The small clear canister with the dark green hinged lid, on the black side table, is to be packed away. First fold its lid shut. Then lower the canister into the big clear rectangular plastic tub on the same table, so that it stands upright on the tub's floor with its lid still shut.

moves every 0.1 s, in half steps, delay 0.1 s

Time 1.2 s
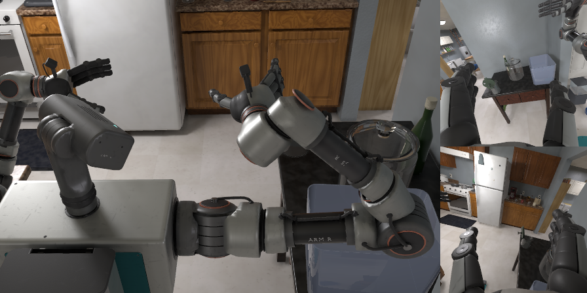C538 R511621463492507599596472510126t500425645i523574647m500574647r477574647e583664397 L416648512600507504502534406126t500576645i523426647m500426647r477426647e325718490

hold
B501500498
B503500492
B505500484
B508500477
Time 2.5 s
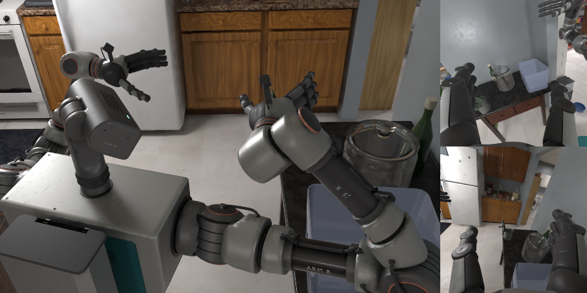C538 R528621450522507597594473481126t500425645i523574647m500574647r477574647e578664368 L452648526596507474473534410126t500576645i523426647m500426647r477426647e356718528

B529510426
B530512423
B530514421
B529517420
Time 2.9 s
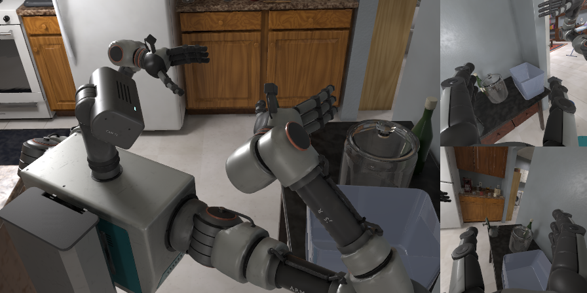C538 R535621439544507590587473460126t500425645i523574647m500574647r477574647e566664348 L479648530588507452453534418126t500576645i523426647m500426647r477426647e385718555

B528518419
B527519419
B525521420
B523522422
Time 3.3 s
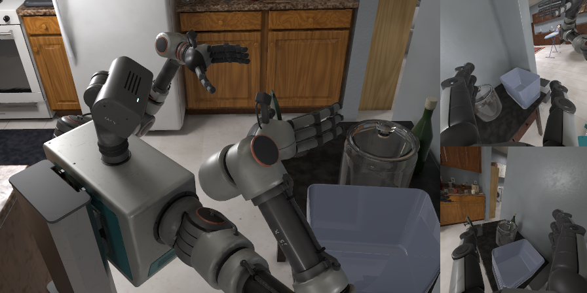C538 R536621427565507576574473439126t500425645i523574647m500574647r477574647e543664331 L504648529573507432434534433126t500576645i523426647m500426647r477426647e420718576

B521523424
B518523427
B516522431
B514520436
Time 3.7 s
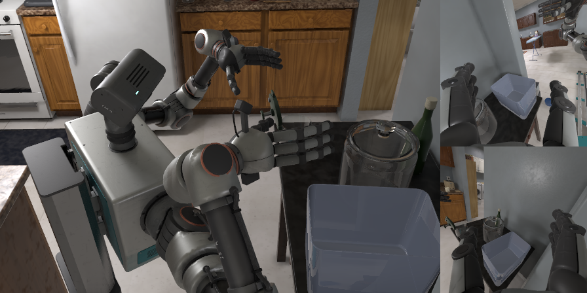C538 R530621416581507559558472423126t500425645i523574647m500574647r477574647e515664320 L523648523555507417420534450126t500576645i523426647m500426647r477426647e453718588

B511519441
B508518447
B507515453
B506513459
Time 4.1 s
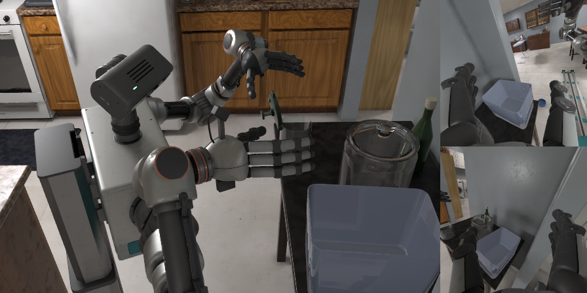C538 R522621408590507544544473414126t500425645i523574647m500574647r477574647e489664316 L534648514540507408413534465126t500576645i523426647m500426647r477426647e478718591

B504511466
B503509474
B502506481
B501503488
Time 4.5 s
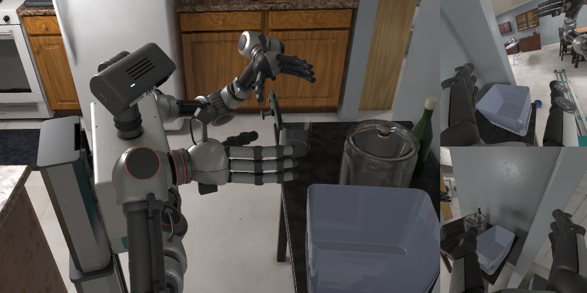C538 R517621404594507534535473410126t500425645i523574647m500574647r477574647e474664316 L539648508531507405410534473126t500576645i523426647m500426647r477426647e492718590

hold
hold
hold
hold
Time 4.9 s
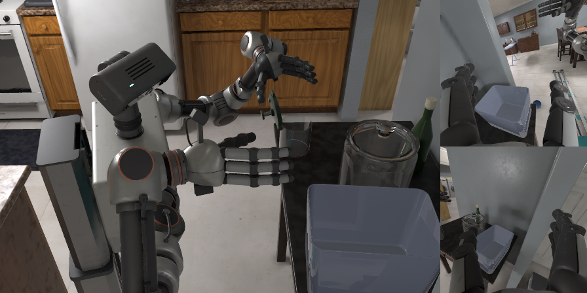C538 R516621403594507533534473410126t500425645i523574647m500574647r477574647e470664316 L540648507529507405409534475126t500576645i523426647m500426647r477426647e495718589

hold
hold
hold
L500500500500494504500
L498500501499488507500
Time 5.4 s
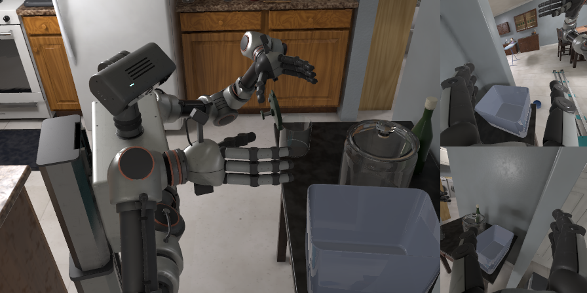C538 R516621403594507533534472410126t500425645i523574647m500574647r477574647e470664316 L540648507529507405409534475126t500576645i523426647m500426647r477426647e495718589

L497500499501480511500
L497498499501474515500
L497500499502472517500
L497500499502472517500
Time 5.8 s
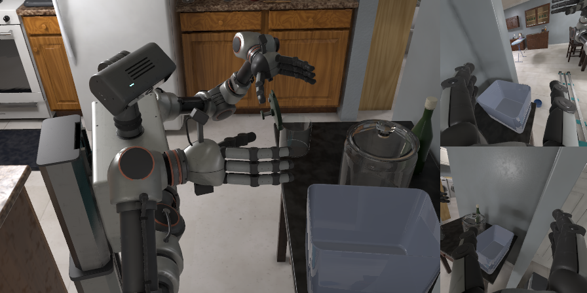C538 R516621403594507533534472410126t500425645i523574647m500574647r477574647e470664316 L540648507542510410411526462126t500576645i523426647m500426647r477426647e493714594

L496502502501470520500
L498502505501470520500
L498502505500470518500
L499504507500470518500
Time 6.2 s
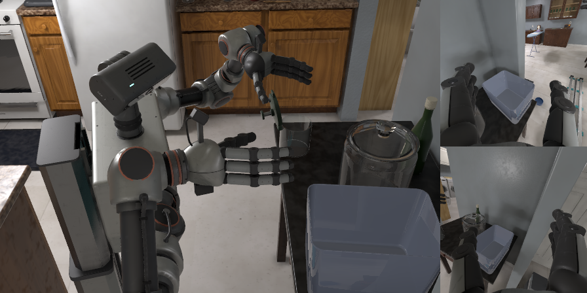C538 R516621403594507533534472410126t500425645i523574647m500574647r477574647e470664316 L540649508559518422419514443126t500576645i523426647m500426647r477426647e491705601

L498506510503470519500
L499506512503470519500
L499508514501470520500
L498512517501470520500
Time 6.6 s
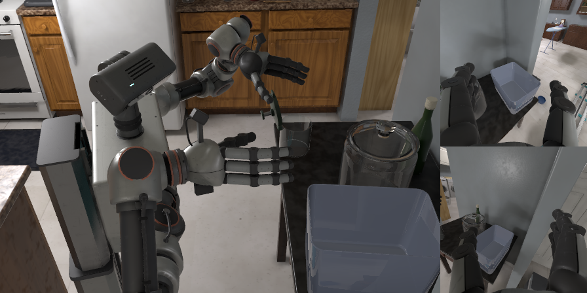C538 R516621403594507533534472410126t500425645i523574647m500574647r477574647e470664316 L540650510573528437434504425126t500576645i523426647m500426647r477426647e491694604

L500516521503470519500
L501516524503470519500
L501518527501468520500
L498522530500468518500
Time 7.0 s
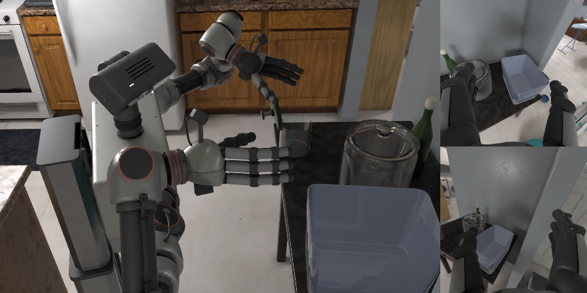C538 R516621403594507533534472410126t500425645i523574647m500574647r477574647e470664316 L540654515580540456453497412126t500576645i523426647m500426647r477426647e492684604

L497524533502470517500
L499528537503470519500
L499532541501470520500e484468513
L499536546501470520500e468460526
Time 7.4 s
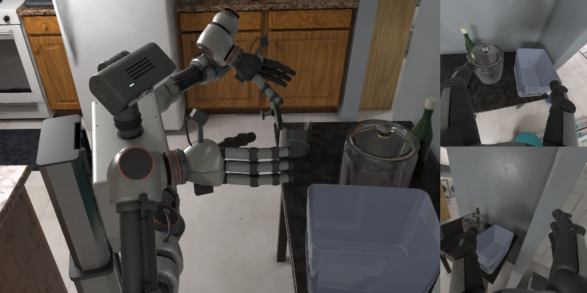C538 R516621403594507533534472410126t500425645i523574647m500574647r477574647e470664316 L540659523582551475476492403126t500576645i523426647m500426647r477426647e492678605

L497540554503470519500e459456529
L497544558501470520500e456464528
L496548565501470520500e458482527
L496552570501470520500e456492528
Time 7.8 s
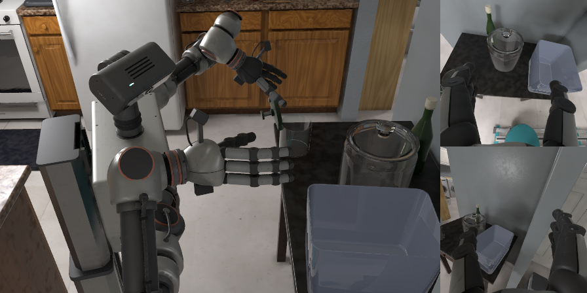C538 R516621403594507533534473410126t500425645i523574647m500574647r477574647e471664316 L539669535577563495500491400126t500576645i523426647m500426647r477426647e484670611

L496558574500472518500e451502528
L494562578502472517500e452516530
L492562579502474517500
L494562578501478515500
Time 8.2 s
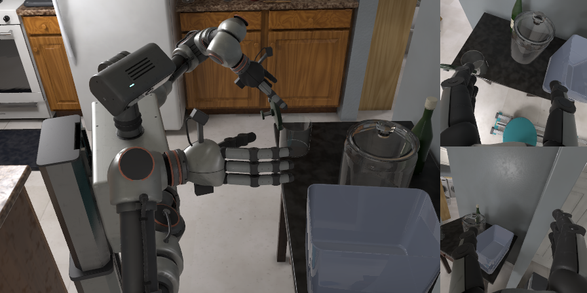C538 R516621403594507533534473410126t500425645i523574647m500574647r477574647e470664316 L538682552567573511523494403126t500576645i523426647m500426647r477426647e473671618

L497562579502480512500
L494562578501480511500
L494558574500484509500
L494552566502488508500
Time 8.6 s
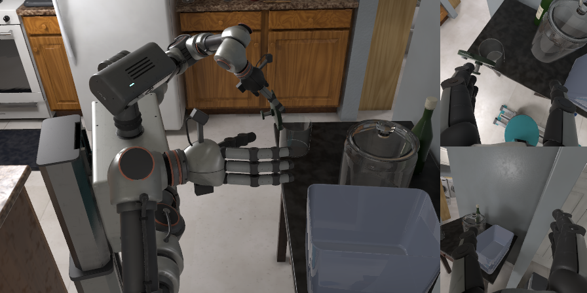C538 R516621403594507533534473410126t500425645i523574647m500574647r477574647e471664316 L536696570557579522539497408126t500576645i523426647m500426647r477426647e461677623

L495540550501490506500
L497526533500494504500
L499512516
hold
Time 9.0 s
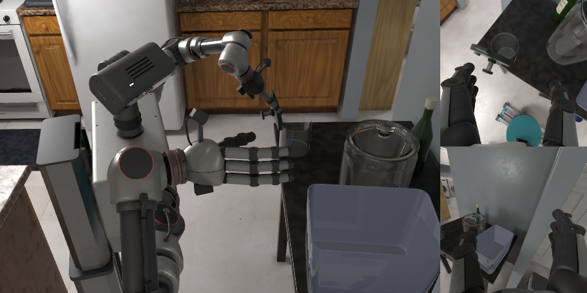C538 R516621403594507533534472410126t500425645i523574647m500574647r477574647e471664316 L535705582551582526546500411126t500576645i523426647m500426647r477426647e452680626

hold
L505518502
L512538505
L518552509
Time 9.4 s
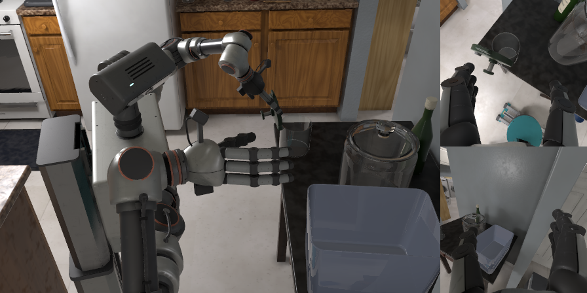C538 R516621403594507533534473410126t500425645i523574647m500574647r477574647e471664316 L536707582551582526546500411126t500576645i523426647m500426647r477426647e451681626

L525554509
L532530508
L537502505
L542488503
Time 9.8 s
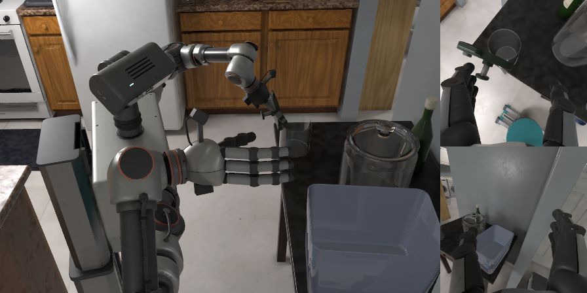C538 R516621403594507533534472410126t500425645i523574647m500574647r477574647e471664316 L541717584551582526546500411126t500576645i523426647m500426647r477426647e453685625

L543482504
L548482506
L554486508
L559492509
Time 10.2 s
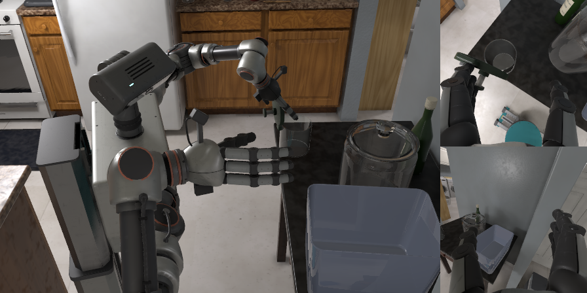C538 R516621403594507533534472410126t500425645i523574647m500574647r477574647e471664316 L551714585551582526546500411126t500576645i523425646m500426647r477426647e460685623

L564496509
L568504509i500501501e543498482
L568512509i500502501
L566518510
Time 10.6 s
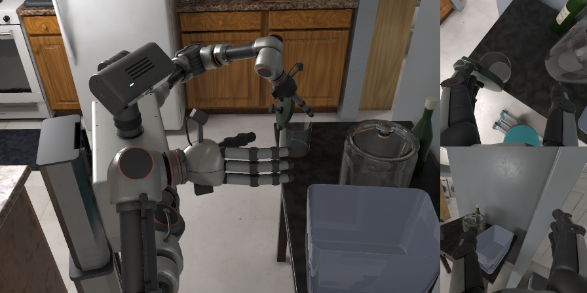C538 R516621403594507533534472410126t500425645i523574647m500574647r477574647e470664316 L565713588550582526546500411126t500576645i523425646m500426647r477426647e470685619

L564526509
L561536508
L556542507i500501500
L547546507
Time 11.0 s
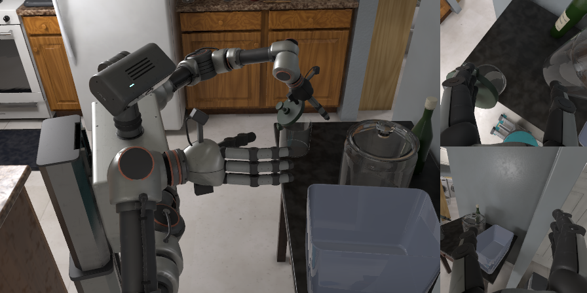C538 R516621403594507533534472410126t500425645i523574647m500574647r477574647e470664316 L580719590550582526546500411126t500576645i523426647m500426647r477426647e479687614

L540548506i500499499
L531544504
L524542503i500499500
L517538502
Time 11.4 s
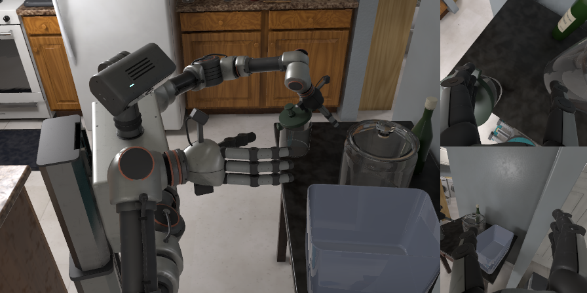C538 R516621403594507533534472410126t500425645i523574647m500574647r477574647e470664316 L589729591550582526546500411126t500576645i523427647m500426647r477426646e484691610

L510532502
L505526502
L504522500
L504520500
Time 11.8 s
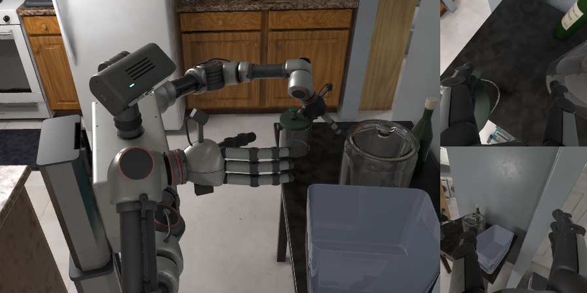C538 R516621403594507533534472410126t500425645i523574647m500574647r477574647e470664316 L592736591551582526546500411126t500576645i523426647m500426647r477426646e486694608

L503520501
L501516502r500502501
hold
L500512504r500504502
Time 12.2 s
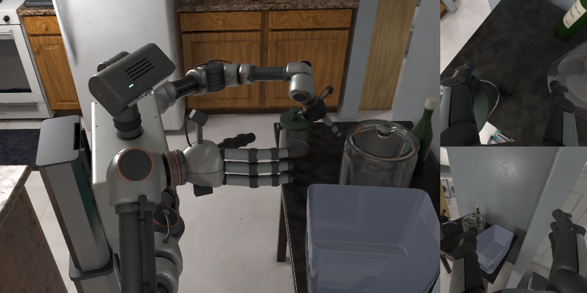C538 R516621402594507533534473410126t500425645i523574647m500574647r477574647e470664316 L592738591550582527546501411126t500576645i523426647m500426647r477423645e486695608

L500512504496498497500r500505502
hold
Lr500506502
L500508504
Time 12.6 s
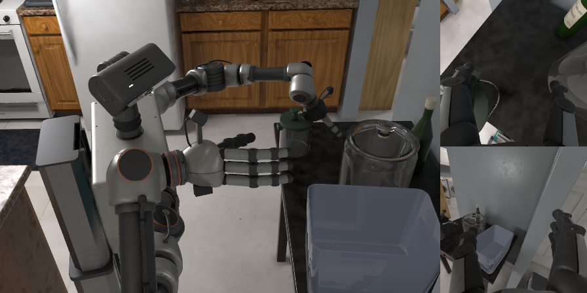C538 R516621402594507533534473410126t500425645i523574647m500574647r477574647e470664316 L592738591550582528546502411126t500576645i523426647m500426647r477424646e487695607

L498492510495502498500
L496474518495504498500r500506503
L485456540495508498500r500502501
L466452559497510499500r500498500
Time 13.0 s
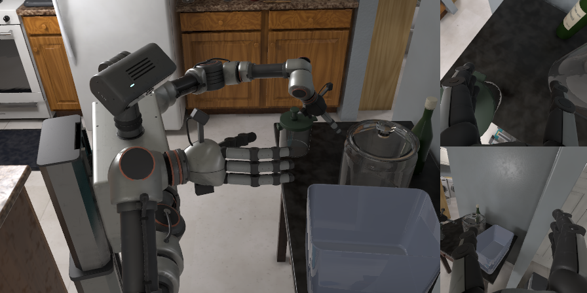C538 R516621403594507533534472410126t500425645i523574647m500574647r477574647e470664316 L592735594551582526544501410126t500576645i523426647m500426647r477429648e485694609

L440470561498510501500r500497499
L418496550498508501500
L413518532498506501500
L418528516
